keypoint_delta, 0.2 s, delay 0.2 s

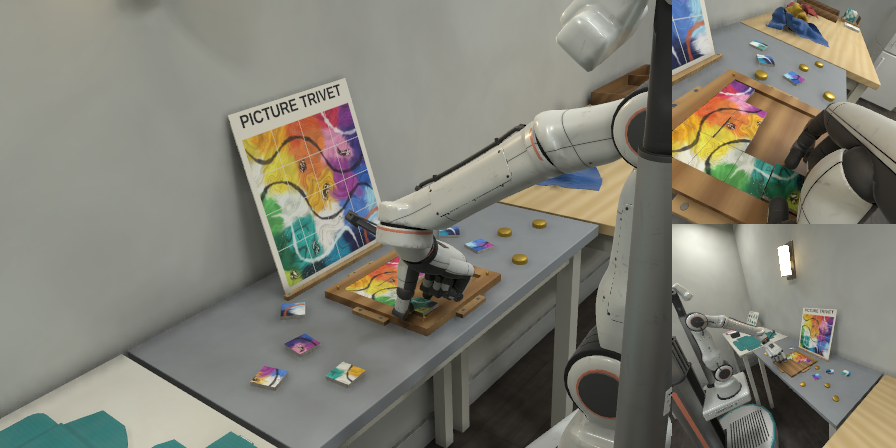R 96 691 1184, -19 97 19, 67 -1 74, 24, tips 24 35 155, 24 97 157, 9 65 88, -14 62 79, -31 60 72. Base. Camera 1528, -3 40 92, 100 8 0

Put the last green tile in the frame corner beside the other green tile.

R497501496498500498504500504t500497500i500503500m500500500r500500500l501500500 B500500500
